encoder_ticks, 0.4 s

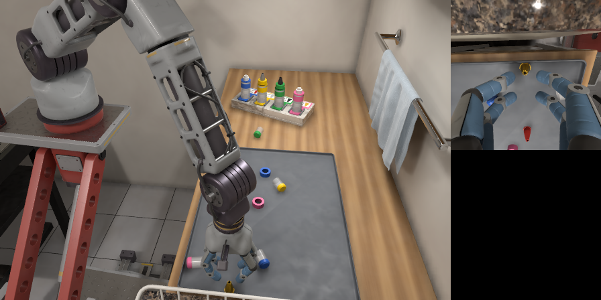R joints 121 54 96 0 29 145, -122 -503 58, 0 0 -100, -7 100 0, 31, tips 18 -23 146, 18 23 147, -18 23 147, -18 -23 147. Torso joints 562. Base. Camera -582 -596 739, 78 17 -60, 20 -98 -1
3426,2667,3144,2052,2380,3695,31,18,-23,146,18,23,147,-18,23,147,-18,-23,147,562,0,0,2048

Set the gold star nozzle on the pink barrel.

3426,2685,3137,2055,2370,3696,31,18,-23,146,18,24,147,-18,23,147,-18,-23,147,562,0,0,2048
